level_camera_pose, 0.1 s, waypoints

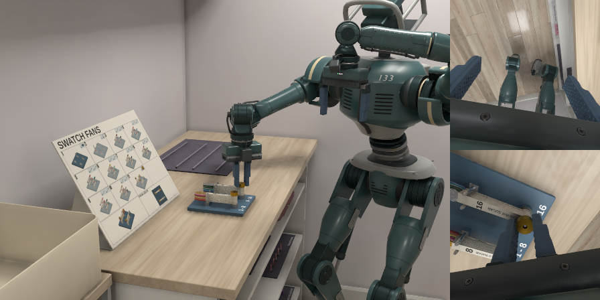R 51 534 1578, 0 100 0, 95 0 33, 20. L 313 292 1433, 0 100 0, -72 0 70, 110. Base. Camera 1399, 0 26 96, 100 0 0
R513634645500600500595500533020 L578573608500600500428500570110 B500500500

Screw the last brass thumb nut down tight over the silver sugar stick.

R513634645500600500595500533029
